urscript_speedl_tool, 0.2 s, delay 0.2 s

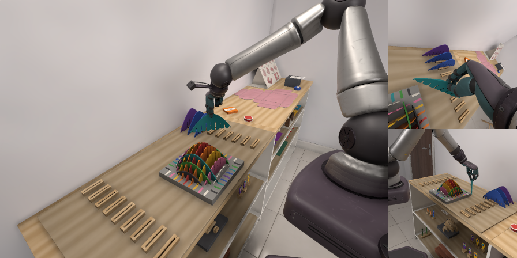R 58 345 770, -1 100 9, -8 -9 99, 0, tips 15 40 124, 24 52 126, 6 54 125, -10 42 56, -22 42 51. Base. Camera 524, -2 48 88, 100 5 0

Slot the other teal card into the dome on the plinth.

speedl(in_tool([0.003, -0.130, -0.062, -0.02, -0.06, 0.73]), a=5)
rq_move(255)
set_thumb([0.000, 0.000, 0.000])
set_index([0.000, 0.000, 0.000])
set_middle([0.000, 0.000, 0.000])
set_ring([0.000, 0.000, 0.000])
set_little([0.000, 0.000, 0.000])
set_base([0.000, 0.000, 0.00])
